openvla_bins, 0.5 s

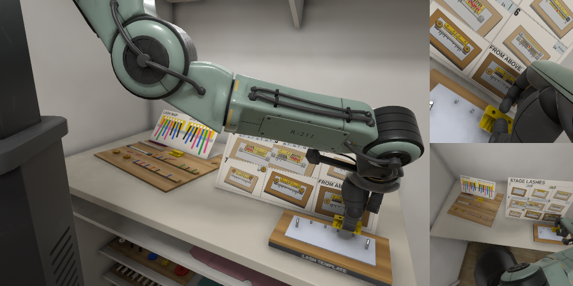R 282 169 567, -4 94 34, 51 -28 82, 3, tips 22 39 128, 24 69 131, 8 54 76, -14 51 67. Base. Camera 384, 3 -95 -32

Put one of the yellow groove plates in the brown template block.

129 139 132 129 131 128 0 128 128 128 128 128 128 128 128 128 128 128 128 128 128 128
